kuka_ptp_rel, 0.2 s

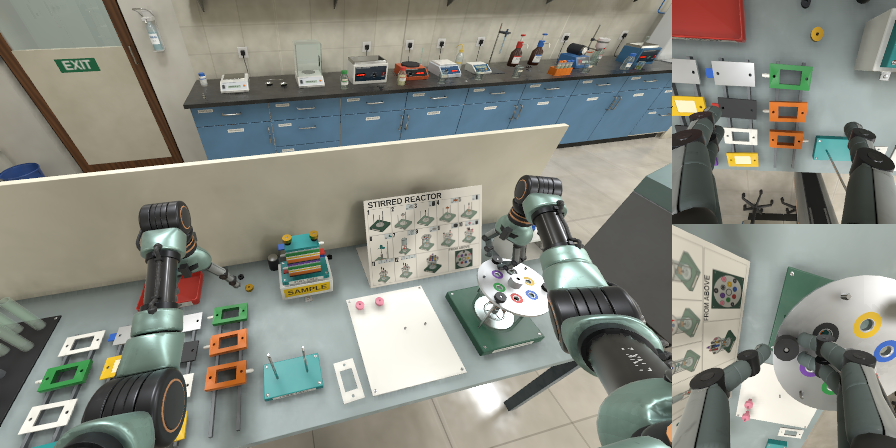R joints 41 39 51 29 -98 138, 543 -580 189, 0 0 -100, -95 -31 0, 28, tips 0 -23 145, 12 23 147, -12 22 146. L joints 39 -2 73 -2 -112 91, 603 217 203, 0 0 -100, 0 -100 0, 126, tips 0 75 145, 12 -74 147, -12 -74 147. Torso joints 813. Base. Head -12 42. Camera 136 -20 795, 72 -16 -67, -21 -98 0

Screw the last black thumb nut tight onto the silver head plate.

R: PTP_REL {A1 -0.03, A2 -0.07, A3 0.17, A4 -0.07, A5 -0.33, A6 -22.44}
R: GRIP(30.2)
R: SET_index({index_x 0.0, index_y 1.1, index_z 0.3})
